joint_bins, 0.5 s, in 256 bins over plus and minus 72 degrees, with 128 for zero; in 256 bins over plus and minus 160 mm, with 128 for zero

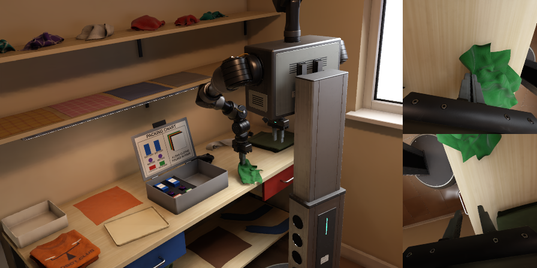R joints 67 31 -106 114 -72 -29 71, 370 -205 932, 0 0 -100, 99 17 0, 35. L joints 65 -5 -120 71 -53 -17 82, 428 -7 834, 5 -5 -100, -100 -8 -4, 2. Torso joints 938. Base. Camera -1119 1072 1746, 82 -44 -36, -50 -86 -7

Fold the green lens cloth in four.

128 128 128 128 128 128 128 81 128 128 128 103 139 142 106 11 128 128 128 128
